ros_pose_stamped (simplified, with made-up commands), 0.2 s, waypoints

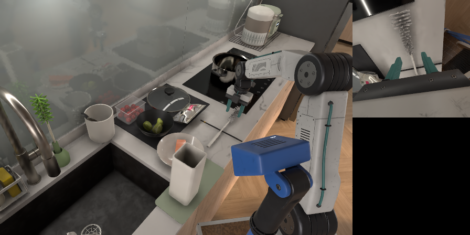R 800 -12 70, -4 4 -100, -71 -70 0, 52. Camera -54 471 808, 74 -17 -65, -16 -98 8
pose: {position: {x: 0.7999, y: -0.0123, z: 0.0698}, orientation: {x: -0.922, y: 0.387, z: 0.028, w: 0.010}}
gripper: {position: 0.0517}

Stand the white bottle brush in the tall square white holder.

pose: {position: {x: 0.8019, y: -0.0118, z: 0.0431}, orientation: {x: -0.922, y: 0.387, z: 0.028, w: 0.010}}
